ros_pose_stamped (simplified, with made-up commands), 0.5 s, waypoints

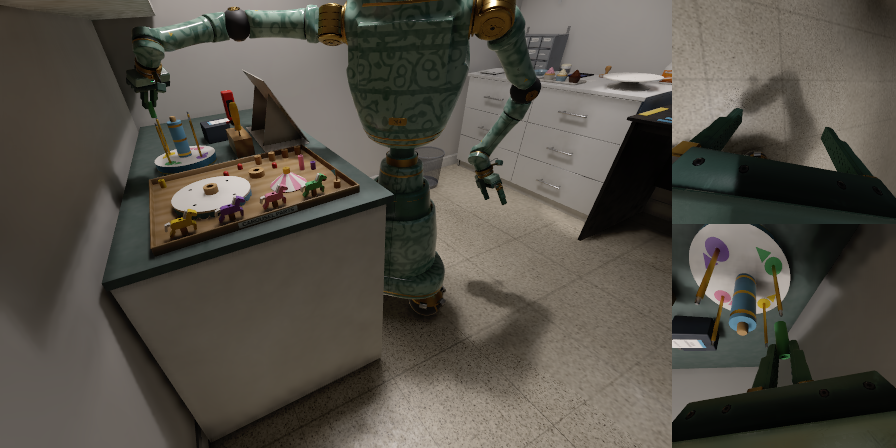R 393 -784 1040, -15 -57 -81, 97 -26 0, 16. L -124 393 538, 8 46 -89, 84 45 31, 110. Base. Camera 1197 164 1233, -77 -31 -55, -33 94 -6
right_pose: {position: {x: 0.3930, y: -0.7836, z: 1.0398}, orientation: {x: 0.754, y: 0.579, z: -0.248, w: 0.189}}
right_gripper: {position: 0.0164}
left_pose: {position: {x: -0.1244, y: 0.3926, z: 0.5383}, orientation: {x: -0.475, y: -0.847, z: -0.226, w: 0.079}}
left_gripper: {position: 0.1100}
base: {forward: 0.0000, left: 0.0000, turn_left: 0.000}

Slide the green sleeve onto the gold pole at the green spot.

right_pose: {position: {x: 0.3961, y: -0.7868, z: 0.9305}, orientation: {x: 0.754, y: 0.576, z: -0.250, w: 0.192}}
right_gripper: {position: 0.0118}
left_pose: {position: {x: -0.1243, y: 0.3928, z: 0.5382}, orientation: {x: -0.475, y: -0.847, z: -0.225, w: 0.079}}
